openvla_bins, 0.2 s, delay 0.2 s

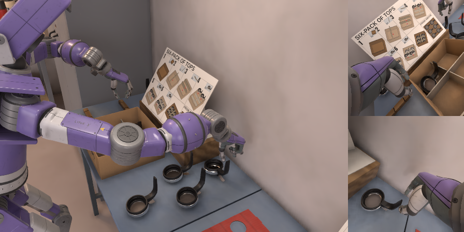R 206 150 1117, 0 85 53, 87 -26 42, 22, tips 15 21 124, 15 73 125, 6 43 74, -10 40 66. L -240 -92 1395, 3 85 53, -98 13 -16, 22, tips 15 -29 125, 21 -65 125, 4 -66 125, -12 -66 122. Base. Camera 859, 0 -84 -54

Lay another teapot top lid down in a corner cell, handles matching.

128 137 134 128 128 128 29 128 131 128 128 125 128 128 128 128 128 128 128 128 128 128 128 128 128 57 128 128 128 128 128 128 128 128 128 128 128 128 128 128 128
